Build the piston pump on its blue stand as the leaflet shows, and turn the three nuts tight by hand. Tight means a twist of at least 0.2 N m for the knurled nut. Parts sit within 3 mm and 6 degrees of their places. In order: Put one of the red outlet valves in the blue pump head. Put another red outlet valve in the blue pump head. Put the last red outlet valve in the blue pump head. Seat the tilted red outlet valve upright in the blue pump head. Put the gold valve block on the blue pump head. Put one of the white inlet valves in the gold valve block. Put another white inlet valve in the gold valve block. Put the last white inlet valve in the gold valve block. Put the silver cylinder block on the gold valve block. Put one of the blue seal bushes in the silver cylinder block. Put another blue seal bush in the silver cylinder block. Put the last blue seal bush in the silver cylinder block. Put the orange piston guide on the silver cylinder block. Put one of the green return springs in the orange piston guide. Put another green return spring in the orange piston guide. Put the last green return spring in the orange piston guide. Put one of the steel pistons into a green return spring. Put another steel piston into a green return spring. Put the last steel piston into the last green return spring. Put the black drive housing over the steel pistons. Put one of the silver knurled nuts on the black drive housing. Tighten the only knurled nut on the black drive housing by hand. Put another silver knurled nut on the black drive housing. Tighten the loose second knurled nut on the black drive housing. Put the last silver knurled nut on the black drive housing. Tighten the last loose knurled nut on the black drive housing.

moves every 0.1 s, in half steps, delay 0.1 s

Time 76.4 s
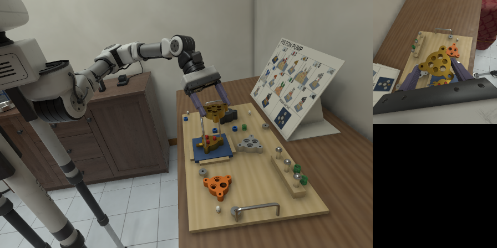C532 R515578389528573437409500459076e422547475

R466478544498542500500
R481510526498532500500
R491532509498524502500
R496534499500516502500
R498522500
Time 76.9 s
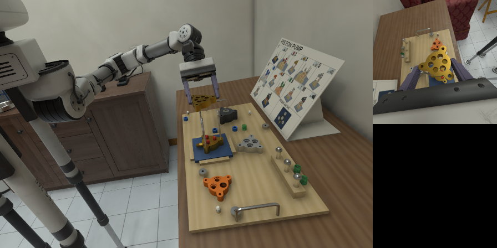C532 R508576398505572431400500493076e424555475

R500514500500504500500
R500510500
hold
hold
hold
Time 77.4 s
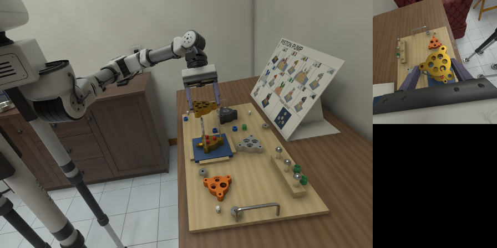C532 R508581398502572431400500497076e425558475

hold
R509504509498500500500
R518510518
R516512516
R507510507
R500508500
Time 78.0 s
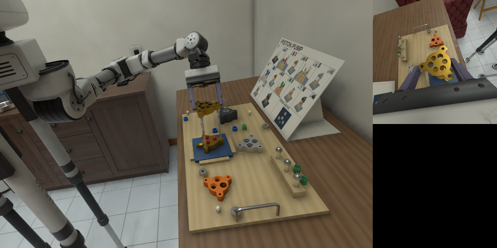C532 R510583401502572430400500497076e426559474

R498508500
hold
hold
hold
hold
hold
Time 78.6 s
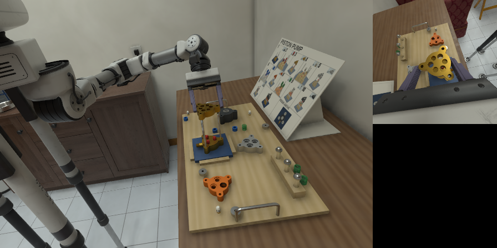C532 R510585401502572431400500497076e426560474

R500514500
R500534500
R500550500
R500556502
R498560502
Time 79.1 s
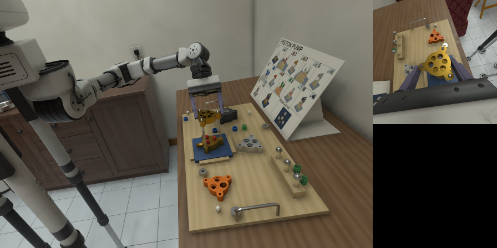C532 R511593400502572431400500497076e425564474

R498560500
R500558500e494524497
R500554500
R498542502
R498528502
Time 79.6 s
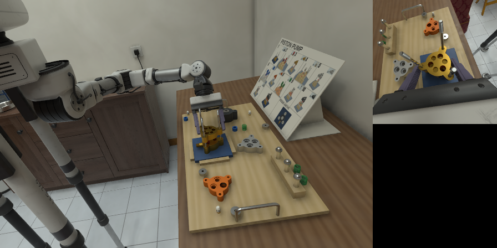C532 R510609400502572431400500497076e424571473

R500518502
R500514500
R500508500
R500502500
hold
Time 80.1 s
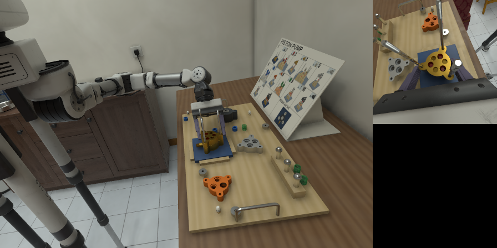C532 R510613400502572431400500497076e423574473

hold
R500502500500500500510
R500502500500500500507
hold
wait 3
R500494502
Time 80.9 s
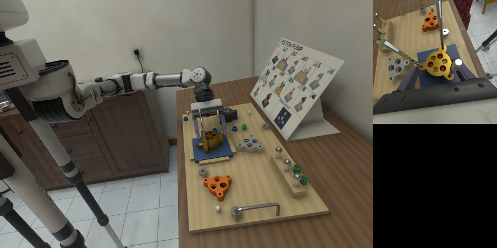C532 R510613400502572431400500497083e423574473

R499486506
R498476518
R498466532
R509460558
R525458586502498500500
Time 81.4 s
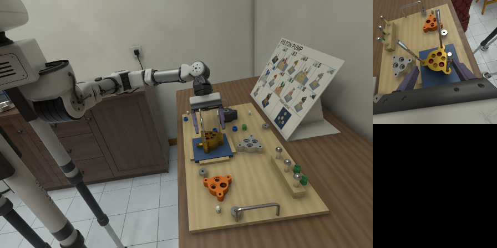C532 R510608405502572431400500497083e422572474

R552474599504496501500
R581496593508494501500
R600516582512492502460
R609526575514490502460
R611528575514490500460
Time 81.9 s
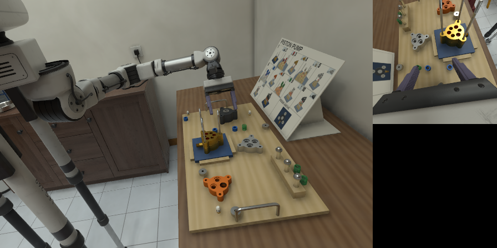C532 R528605428505576435400499492082e432566472

R611528575514490500460
R602530568514490500463
R587532558512492500500
R561534540508494501500
R534536520
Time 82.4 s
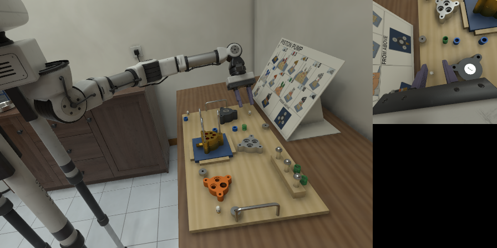C532 R553612445508582443401499485030e458562460

R511532505504498499500
hold
hold
R502500500
hold
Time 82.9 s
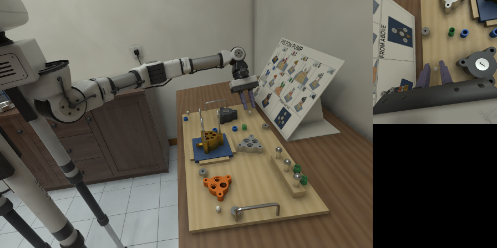C532 R556617447509583444401500484023e463564456

hold
R502510500500500502500
R502520500
R502524500500502502500
R502518502500502502485
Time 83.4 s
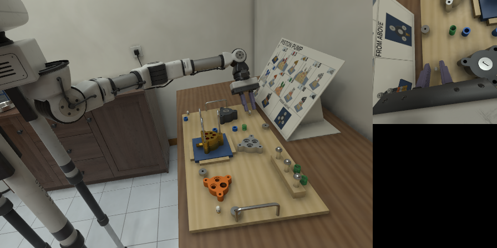C532 R556620447508583444401499484023e464565454

hold
R500504498
hold
hold
hold
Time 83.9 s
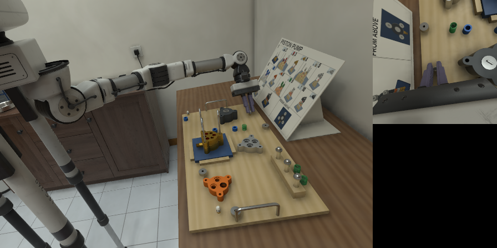C532 R556622447507583444401498484010e465566453

R500496500
R495480495502500500497
R486460486500504500500
R458454462500514500500
R431456439500524500500
R415458425500534500500e436480546
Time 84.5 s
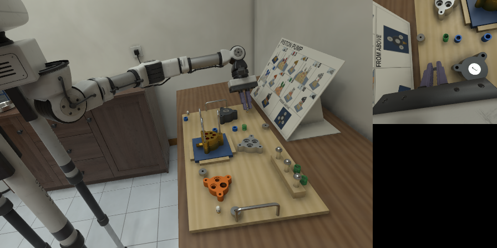C532 R551614441504583445400499491010e461563458

R411456420498542500500e453480532
R411456420498546500500
R411456422498546500500
R409458422498544502500
R411460420498540502500
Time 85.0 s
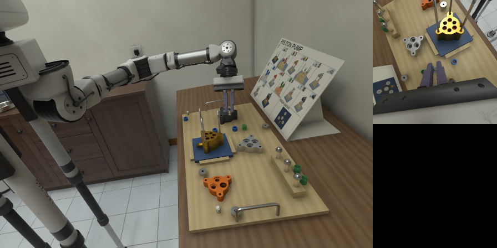C532 R528603422485583447404500527010e448559466

R421476421500532502500
R431494427500522502500
R449514441498512502500
R469528460
R487528476
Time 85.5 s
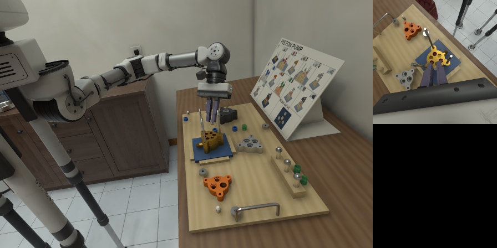C532 R511600404474583451412500547010e443558469

R495520489
R499510496
hold
hold
hold
R500506500
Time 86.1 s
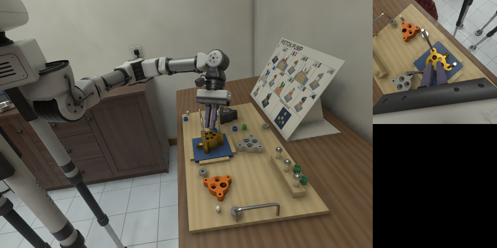C532 R509604402473583450412499547010e442561469

R498510500
R498512500502500498500
R500512500
R500512500
R500512500
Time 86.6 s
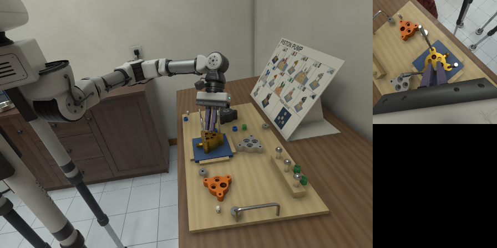C532 R509607402474583451412500547010e442562469

R500510500
R500506500
R500504500
hold
hold
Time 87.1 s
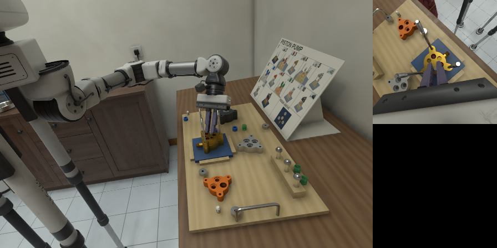C532 R509609402474583451412500547010e442563469

hold
R500500500500500500505
hold
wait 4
R500494500
R502486502
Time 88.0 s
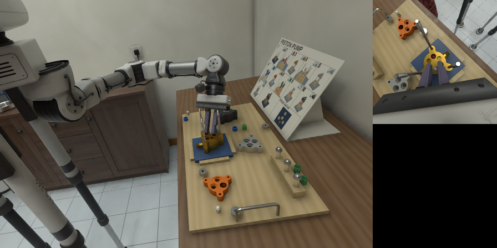C532 R509609402474583451412500547015e442563469

R503476508
R508464515
R505466539498496500500e489476507
R496480574494490501500
R483500601489478505500
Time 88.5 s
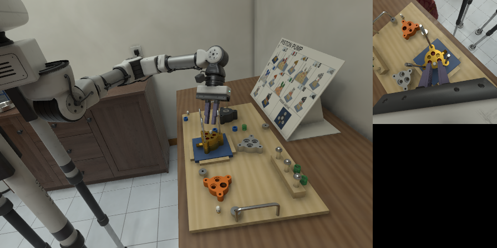C532 R510602408475583450411500545015e441560469

R468514607485470506500
R460522606481464506508
R456524605477458505500
R458524606475456505500
R460524606475456503500
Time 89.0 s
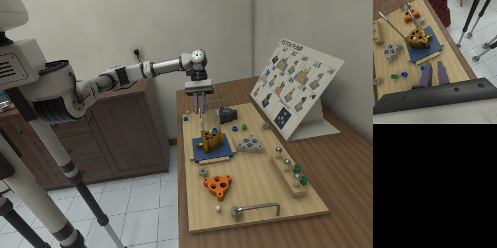C532 R501606435490572431401501515015e419567475

R460524606478458501500
R460524606480460499500
R463522600482468498500e448520493
R467520586486476498500e467516494
R476520563492484499500e482512496
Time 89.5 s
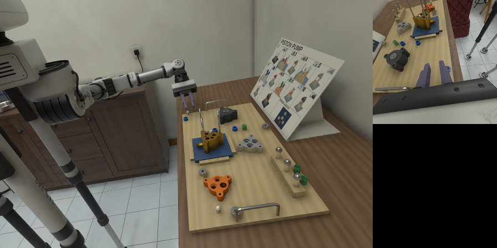C532 R492612462516557420402500481023e399577474

R487524537
R494520515500498500500
hold
hold
hold
